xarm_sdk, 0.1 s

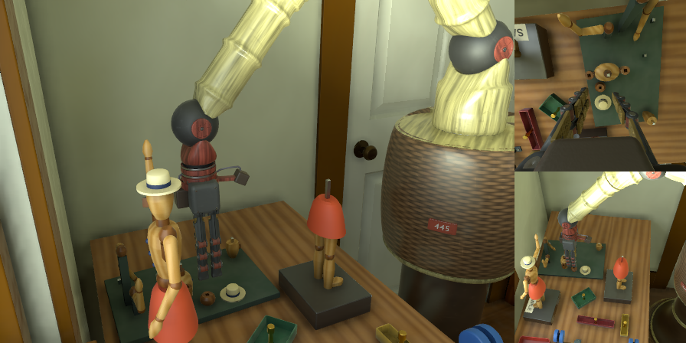R 588 -372 116, 0 1 -100, -60 -80 0, 50. Base. Camera 1137 104 577, -79 -50 -36, -54 84 -1
arm.set_servo_cartesian([587.6, -372.4, 115.8, -179.9, 0.4, -36.5])
arm.set_gripper_position(325)
base.move(0.0, 0.0, 0.0)

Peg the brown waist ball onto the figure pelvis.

arm.set_servo_cartesian([588.2, -372.5, 111.8, -179.8, 0.0, -36.6])
base.move(0.2, 0.0, 0.0)
